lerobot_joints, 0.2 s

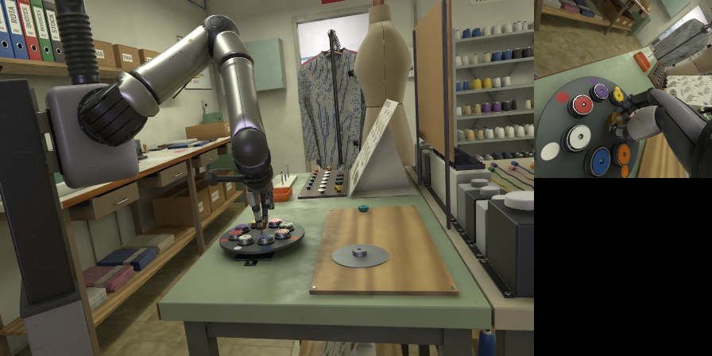R joints 124 -2 -47 133 95 -74 -172, 312 -262 45, 0 0 -100, 62 78 0, 15, tips 13 25 104, 20 54 105, 5 52 105, -8 36 47. Torso joints 805. Base. Camera -76 -975 304, 49 85 -20, 85 -52 -11
{"j1.pos": 124.3, "j2.pos": -2.1, "j3.pos": -46.6, "j4.pos": 132.9, "j5.pos": 94.7, "j6.pos": -74.4, "j7.pos": -171.5, "grip.pos": 19, "thumb_x.pos": 12.7, "thumb_y.pos": 25.0, "thumb_z.pos": 104.2, "index_x.pos": 20.1, "index_y.pos": 53.7, "index_z.pos": 105.4, "middle_x.pos": 5.0, "middle_y.pos": 52.1, "middle_z.pos": 105.0, "ring_x.pos": -8.2, "ring_y.pos": 35.9, "ring_z.pos": 47.1, "t1.pos": 804.9, "forward.pos": 0.0, "left.pos": 0.0, "turn_left.pos": 0.0}

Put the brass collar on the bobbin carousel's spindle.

{"j1.pos": 119.3, "j2.pos": -3.7, "j3.pos": -46.9, "j4.pos": 131.9, "j5.pos": 98.4, "j6.pos": -77.6, "j7.pos": -172.6, "grip.pos": 1, "thumb_x.pos": 12.7, "thumb_y.pos": 38.0, "thumb_z.pos": 100.2, "index_x.pos": 19.1, "index_y.pos": 46.7, "index_z.pos": 103.4, "middle_x.pos": 5.0, "middle_y.pos": 46.1, "middle_z.pos": 103.1, "ring_x.pos": -8.1, "ring_y.pos": 35.1, "ring_z.pos": 47.7, "t1.pos": 805.2, "forward.pos": 0.1, "left.pos": 0.0, "turn_left.pos": 0.0}
